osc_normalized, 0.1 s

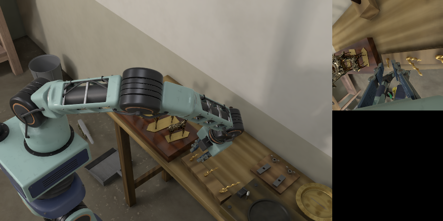R 421 -278 101, 7 42 -90, -13 -89 -43, 30. Base. Camera -243 -759 1081, 52 50 -69, 69 -72 0

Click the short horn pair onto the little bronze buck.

[0.001, 0.008, -0.019, 0.000, 0.000, 0.000, 0.57, 0.000, 0.000, 0.000]
